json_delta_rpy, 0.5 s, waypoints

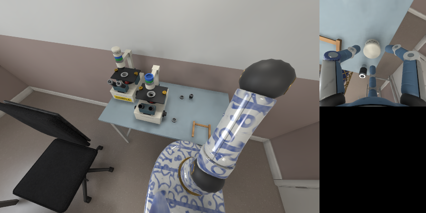R 405 -241 76, 1 1 -100, -24 -97 -1, 67, tips 0 -41 146, 36 21 146, -37 21 147. Base. Camera 10 164 717, 55 11 -83, 19 -98 0

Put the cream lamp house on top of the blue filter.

{"arm": {"position": {"x": -1.6, "y": 1.5, "z": -32.5}, "rotation": {"roll": 0.0, "pitch": -0.1, "yaw": 0.0}, "grip": 0.45, "thumb": {"thumb_x": 0.0, "thumb_y": 1.1, "thumb_z": 0.3}, "index": {"index_x": -1.0, "index_y": -1.1, "index_z": 0.2}, "middle": {"middle_x": 2.0, "middle_y": -0.8, "middle_z": -0.7}}, "base": {"forward": 0.1, "left": 0.1, "turn_left": 0.0}}
